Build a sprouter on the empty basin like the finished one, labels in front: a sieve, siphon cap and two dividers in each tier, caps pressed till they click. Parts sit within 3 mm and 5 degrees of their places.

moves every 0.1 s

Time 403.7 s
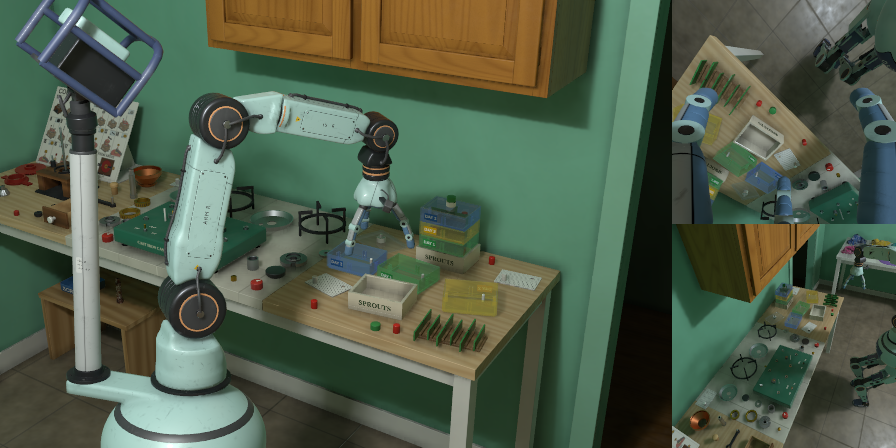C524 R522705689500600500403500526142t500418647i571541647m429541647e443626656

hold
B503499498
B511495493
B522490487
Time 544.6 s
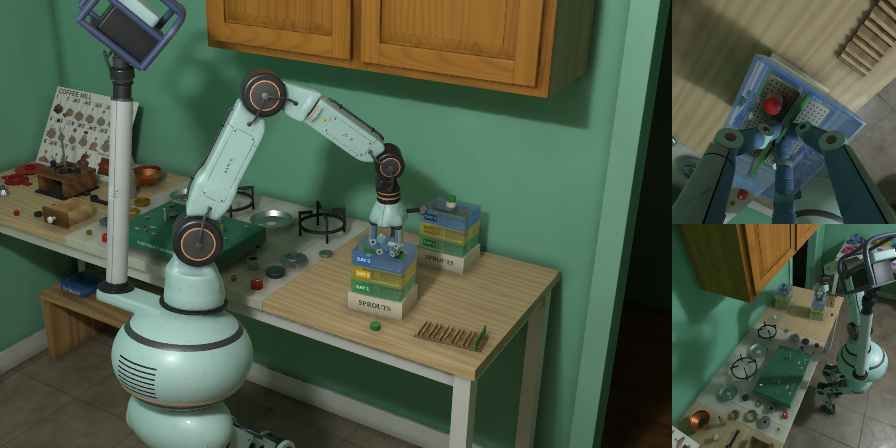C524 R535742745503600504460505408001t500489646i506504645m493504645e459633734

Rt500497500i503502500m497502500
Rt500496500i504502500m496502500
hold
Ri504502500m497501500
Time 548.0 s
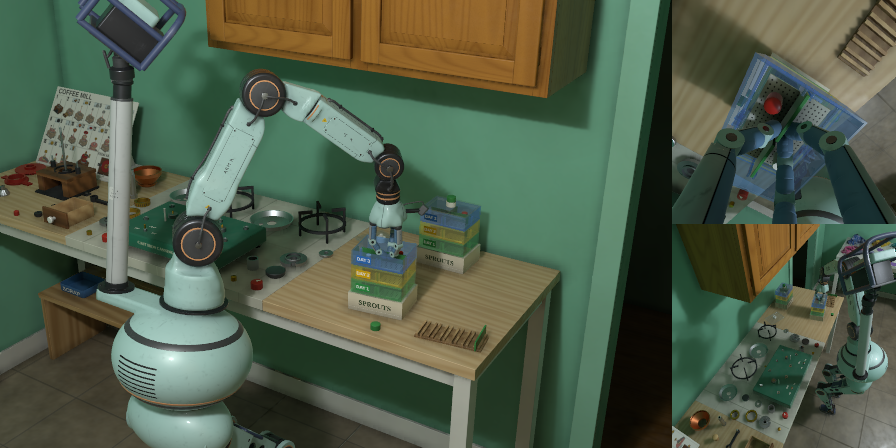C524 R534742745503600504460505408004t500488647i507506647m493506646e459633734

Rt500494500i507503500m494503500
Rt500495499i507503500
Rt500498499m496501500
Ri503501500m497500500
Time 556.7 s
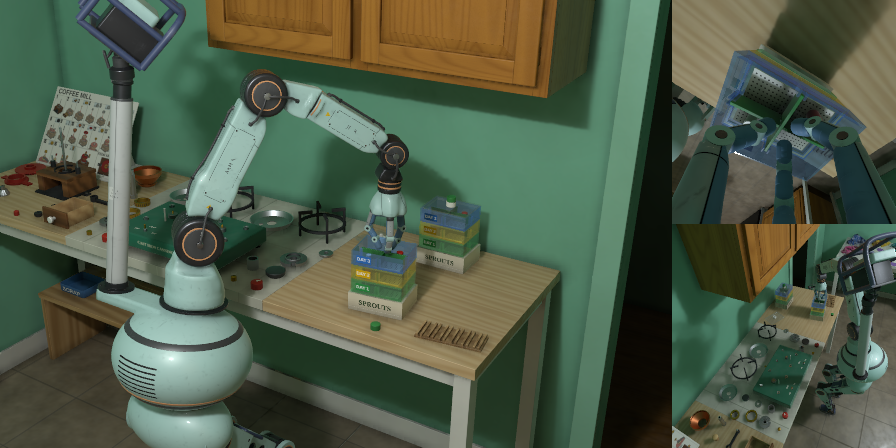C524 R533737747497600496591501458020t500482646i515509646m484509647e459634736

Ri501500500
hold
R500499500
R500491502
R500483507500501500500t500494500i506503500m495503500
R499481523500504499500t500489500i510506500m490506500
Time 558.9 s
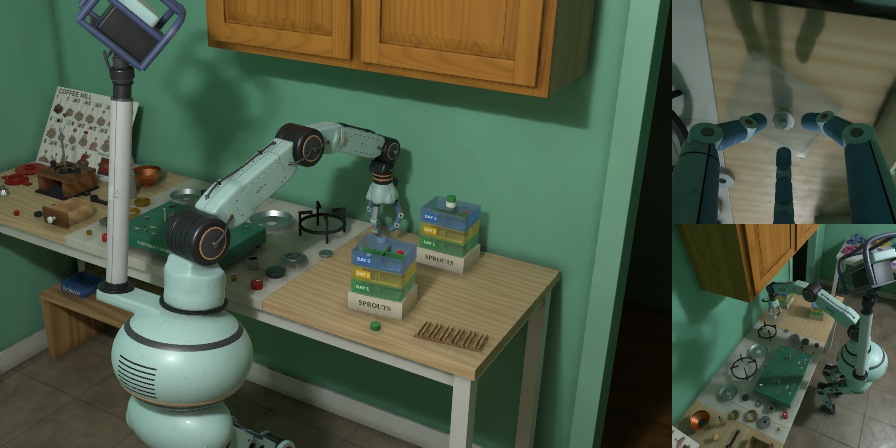C524 R535767841500600500556500417042t500471646i525515647m475514647e478680779

hold
hold
R500506500500501500500
R499512500500502500500
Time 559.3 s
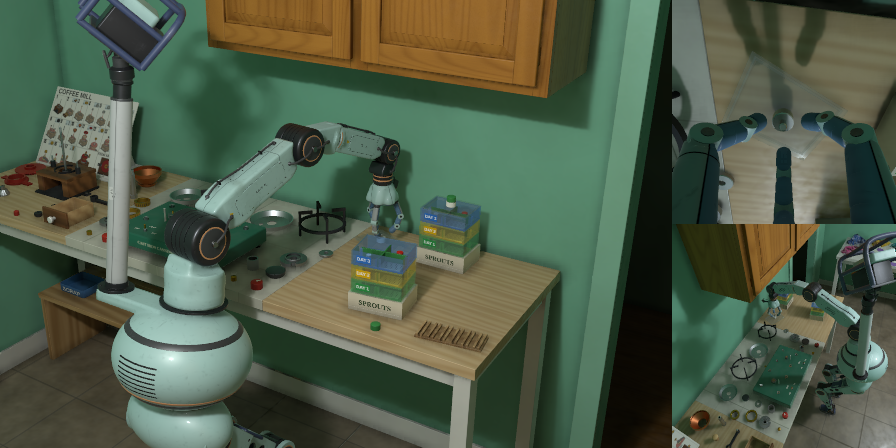C524 R535768841500600500555500417042t500471646i525515647m475514647e478680779

R499513501
R500509501t500505500i496498500m505497500
R500509500
R500510499t500505500i496498500m505497500
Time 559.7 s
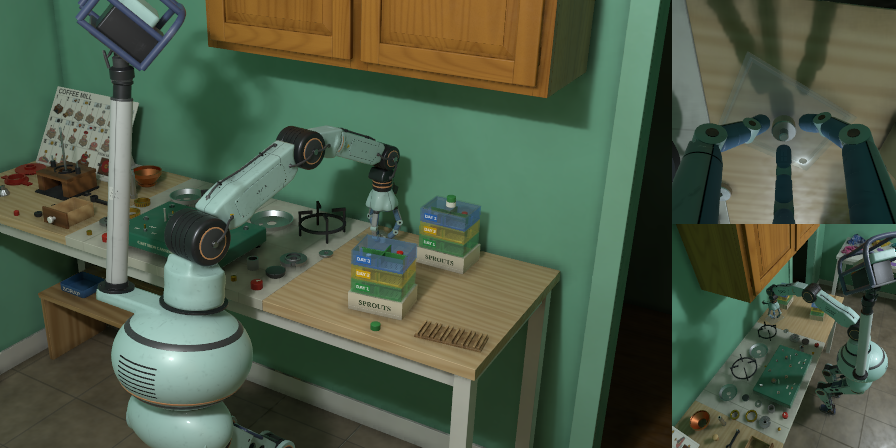C524 R535773841500600500554500416036t500474646i523513647m478512647e478682780

R500507500t500505500i496497500m505497500
Rt500505500i496497500m505497500
Rt500505500i496497500m505497500
R500500500t500499500i496498500m503499500
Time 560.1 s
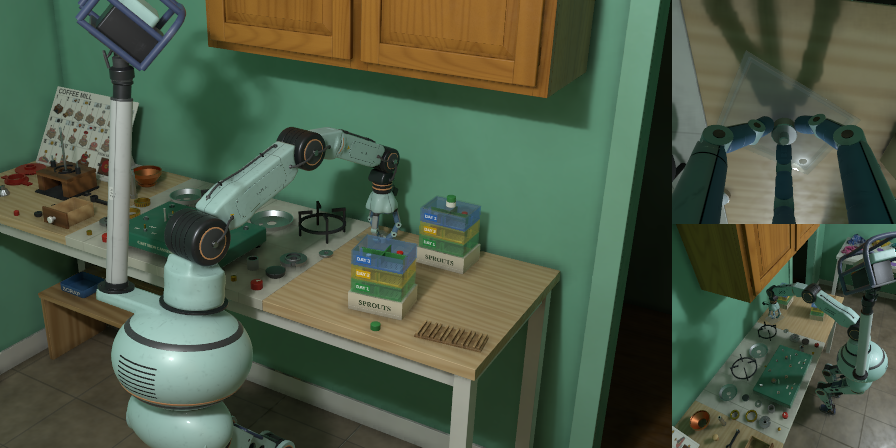C524 R535774841500600500555500416025t500479647i519511647m483510648e478683780

Rt500501500i499500500m502499499
Rt500509496i489494495m512493494
Rt500518492i480489488m521488487
Rt500522488i474485482m527484481
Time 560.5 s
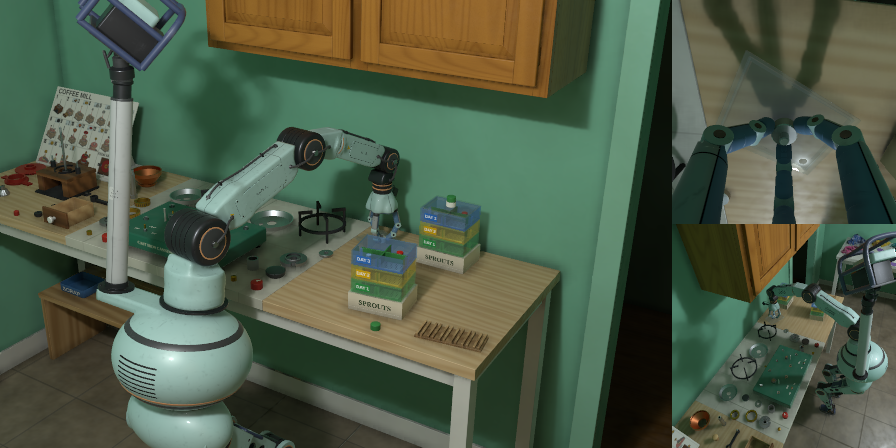C524 R535774841500600500555500416022t500481646i517510646m484509646e478683780

Rt500521489i475485483m526485482
hold
hold
R500491500
R500480500
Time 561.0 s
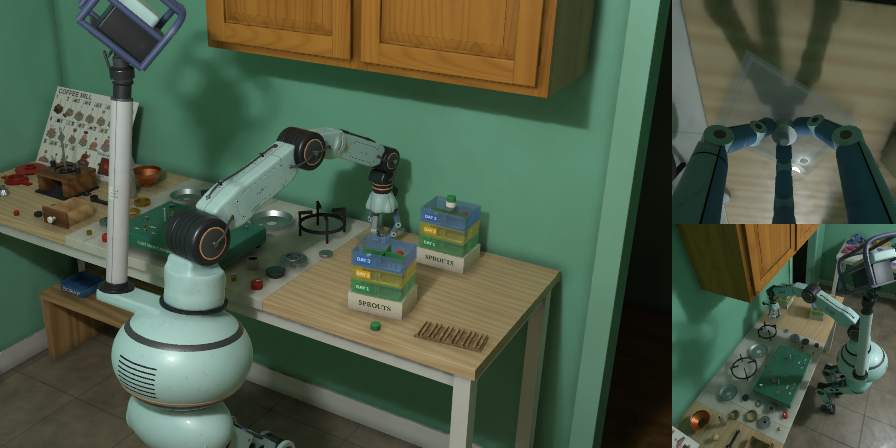C524 R535773841500600500555500416021t500481646i517510646m484509646e478682780

R500466498
R500455494500499500500
R499449478500496500500
R498448459500493500500
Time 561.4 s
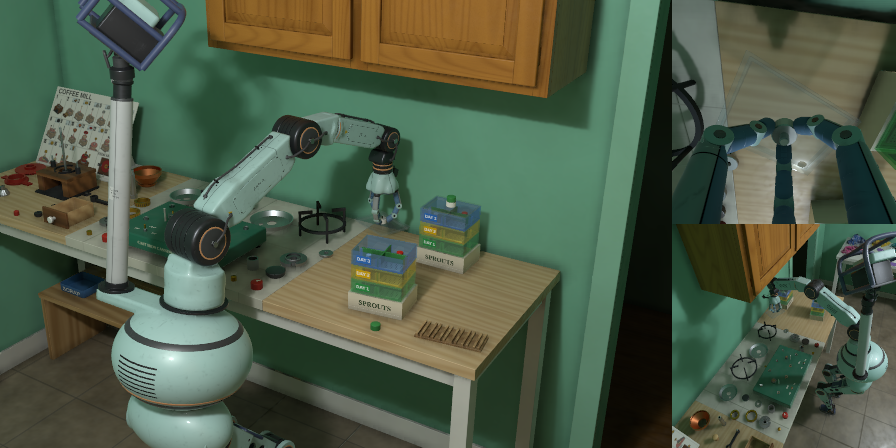C524 R535755837501600500557500418021t500481646i517510646m484509646e475671776

R498448443499490501500
R498450434499488501500
R498454431499488500500
R497459429499488500500
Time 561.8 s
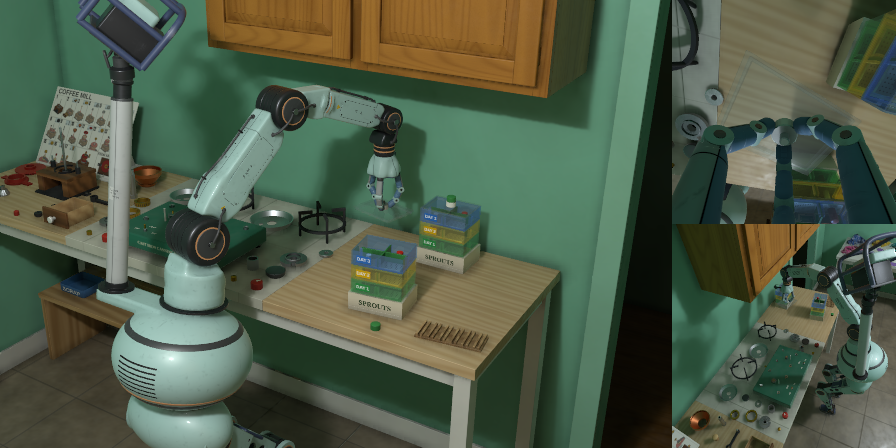C524 R534733809501600500570500428021t500481646i517510646m484509646e467647758

R497474430499488501500
R498488429499487501500
R498496429499487501500
R497499429499488500500
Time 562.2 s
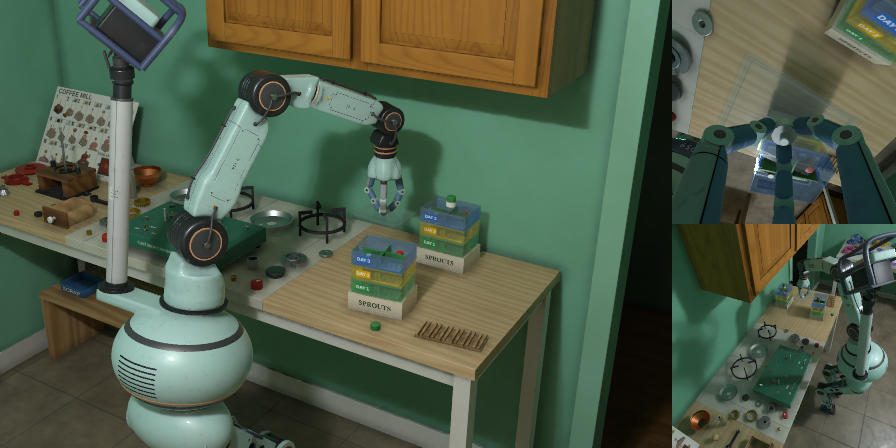C524 R533726779500600501582501442021t500481646i517510646m485509646e458635743

R498500429499488500500
R498500433499488500500
R499501449499491500500
R499501465498494501500
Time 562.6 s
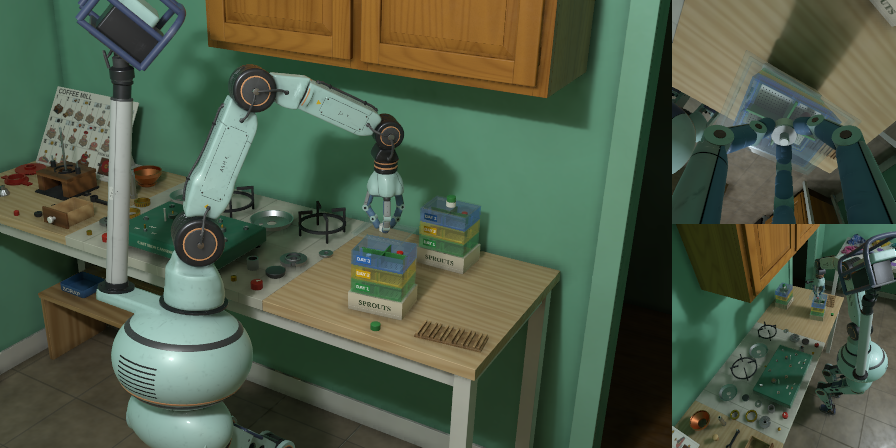C524 R532726754500600501589500455021t500481646i517510646m484509646e453631735

R500501483
R500501494499499500500
hold
hold
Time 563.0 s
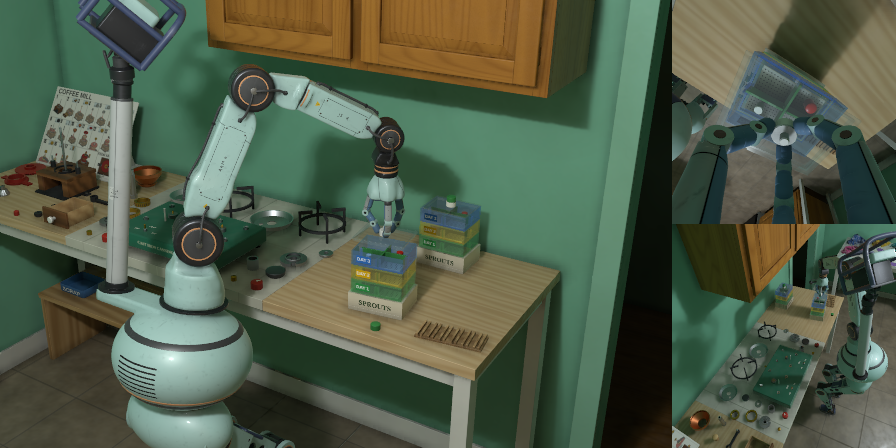C524 R532726747500600500591500459021t500481646i517510646m485509646e452630734

R500504500500499501500
R500509500
R501510500500499500500
R500508500
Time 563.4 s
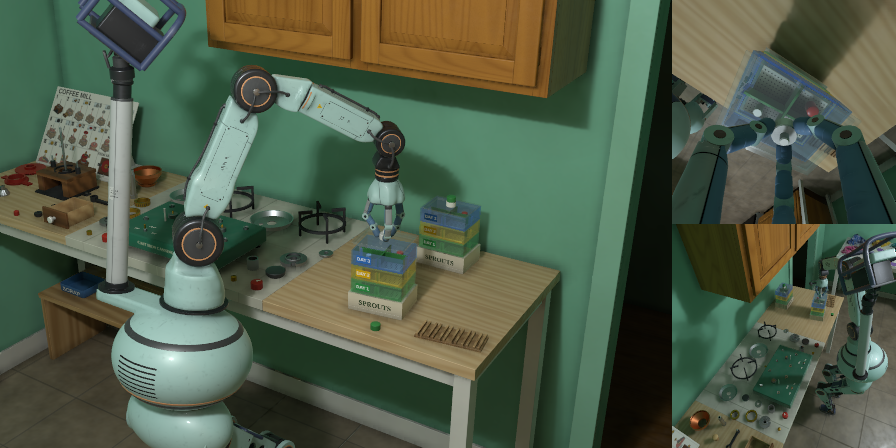C524 R532729747499600500592501460021t500481646i517510646m485509646e454631734

R500508500
R500508500
R500508500
R500507500
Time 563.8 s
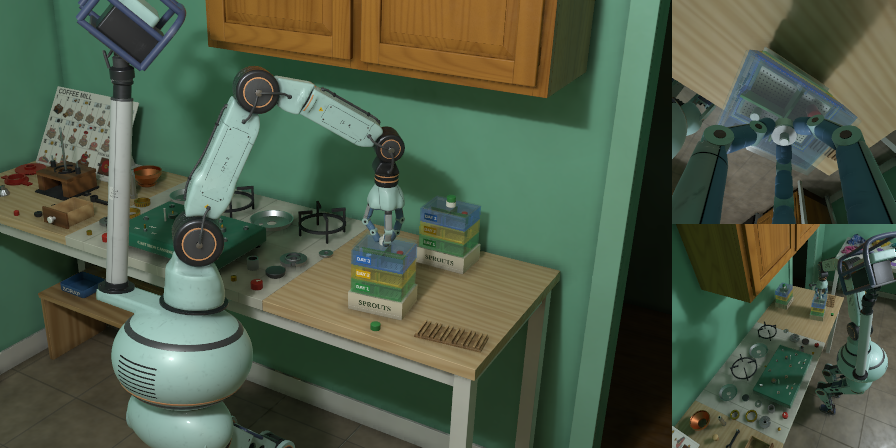C524 R532733747499600500592501460021t500481646i517510646m485509646e455632735

R499504500
hold
R499500500
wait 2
Rt500515493i481488489m520488489
R500499500t500505498i493496497m507496497
Rt500499500i501500500m499500500
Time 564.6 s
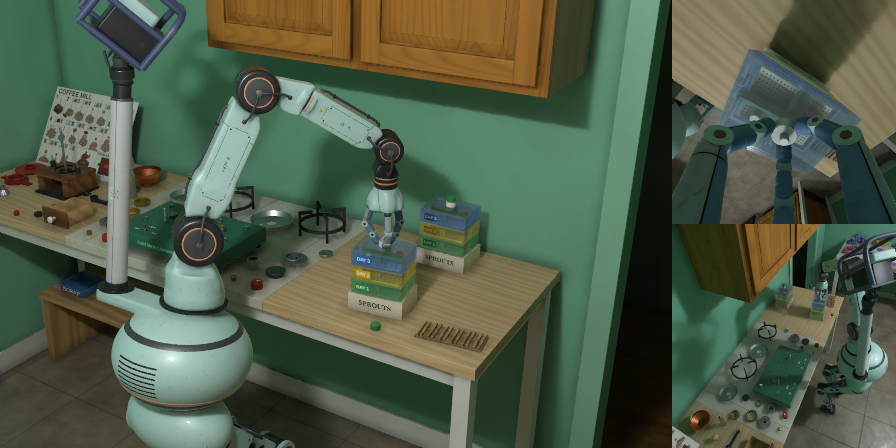C524 R532734747499600500592501460022t500481646i517510646m484509647e455632735

Rt500497500i503501500m498501500
Rt500495500i504502500m496502500
Rt500489500i509505500m489506499
Rt500491500i507505500
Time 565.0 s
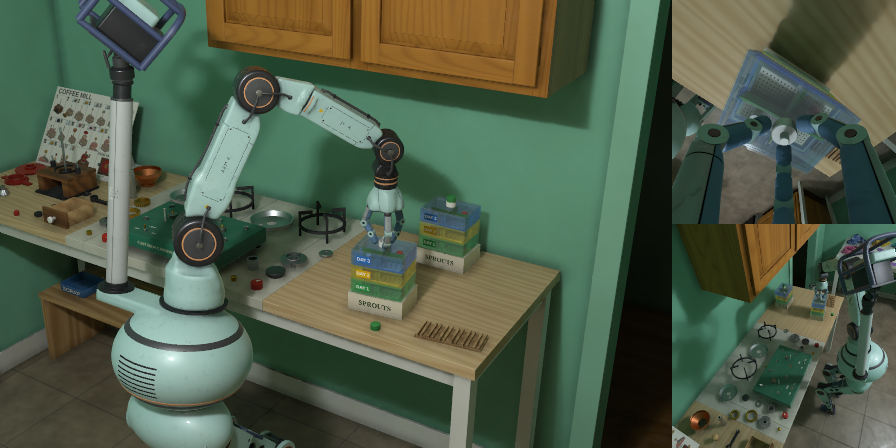C524 R532733747499600500592501460034t500474646i522512646m479512647e455632735

Rt500495500i505503500m494504500
hold
hold
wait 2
R500491500
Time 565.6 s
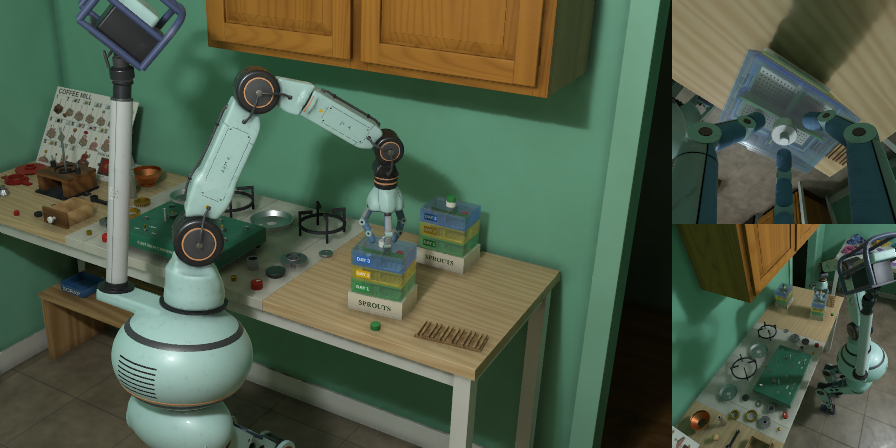C524 R532733747499600500592501460046t500469646i527515646m473516647e455632735

R500482499500499500500t500504500i496498500m504498500
R499474496500495500500t500505499i493496498m507496498
R498471490500489500500t500503500i497498500m503498500
R496479479500476500500t500507498i492495497m509495497
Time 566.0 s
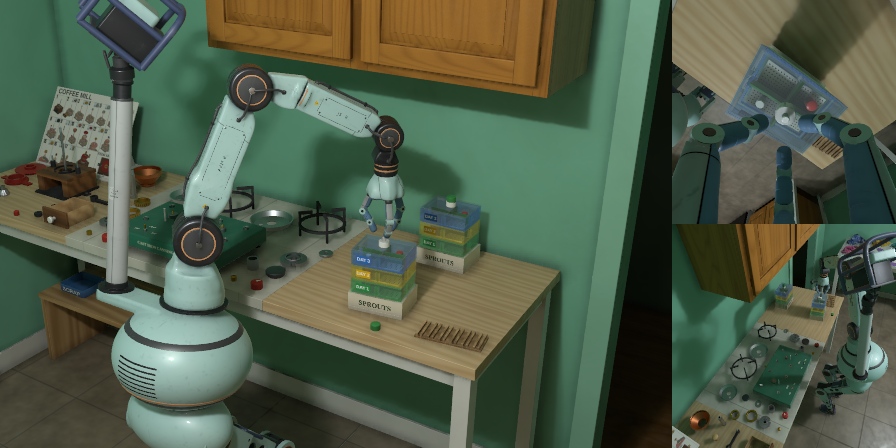C524 R532725746499600500594500466037t500473646i523513646m477513646e451630733

R493492469500464500500t500499501i501501501m499500501
R492502463500457500500t500499501m498501501
R492510462500455500500t500497501
R493524462500456500500
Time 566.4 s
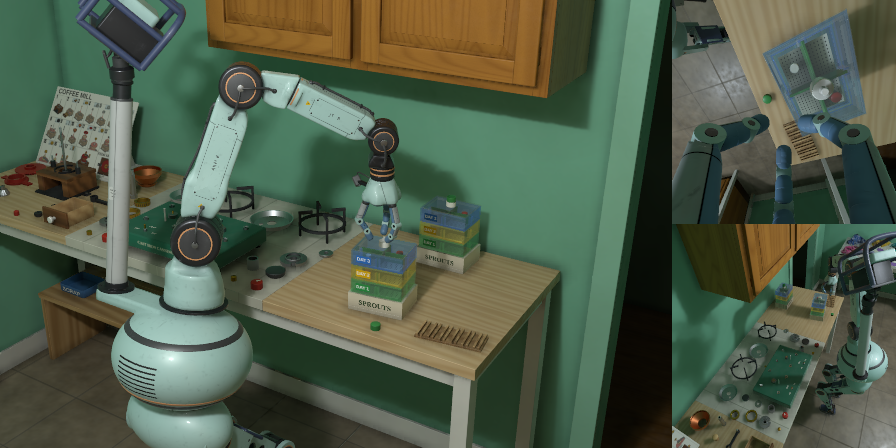C524 R528723730500600500596500527036t500474647i523513646m478513646e447628730

R493538464499458500500
R495545474499469500500
R497549485500480500500
R499549494500491500500
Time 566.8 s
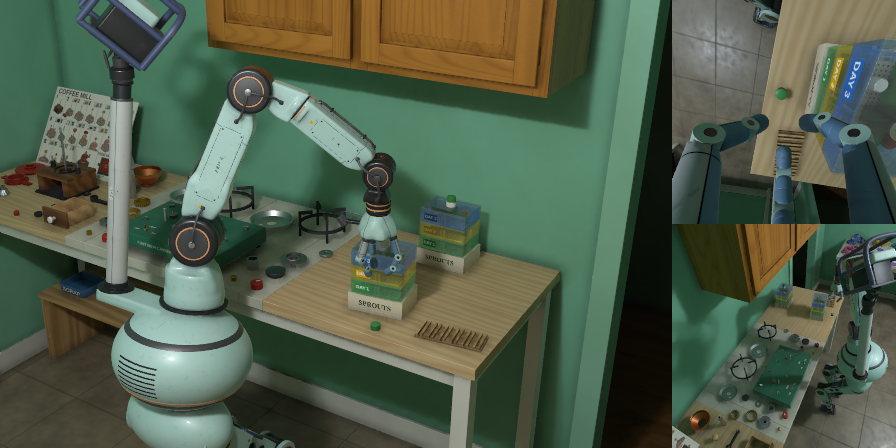C524 R526742718499600501573500569037t500473646i523513646m477513646e455630728

R499550498
R500549500499500499500
R500546500
R500536500
